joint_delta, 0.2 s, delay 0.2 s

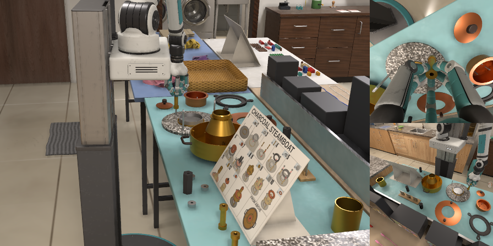R joints -71 50 110 0 20 51, 215 448 126, 0 0 -100, 95 32 0, 19, tips 0 -18 146, 18 -6 147, 11 14 146, -10 13 147, -16 -6 147. Torso joints 860. Base. Camera 104 -1597 847, 7 92 -39, 100 -7 2

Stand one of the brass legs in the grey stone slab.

R501548479500473499485t500513493i481505490m489486489r513487489l520502488 B500500500
